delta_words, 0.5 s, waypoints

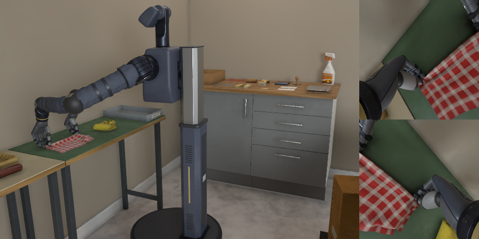R -604 569 1917, 40 90 -15, -85 43 30, 0, tips 14 43 122, 23 48 125, 4 47 125, -13 48 122, -28 50 110. L -697 569 1734, 35 91 -24, 74 -42 -52, 0, tips 15 -39 124, 22 -51 126, 4 -50 125, -12 -48 122, -28 -50 109. Base. Camera 585, 0 25 97, 100 2 0

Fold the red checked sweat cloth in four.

R left 10 up 3 away 4 open 32t501481502i497525500m500524500r500522500l501522499 L left 9 up 4 away 5 open 35t500515500i498475498m500477500r500477500l501479499 B500500500
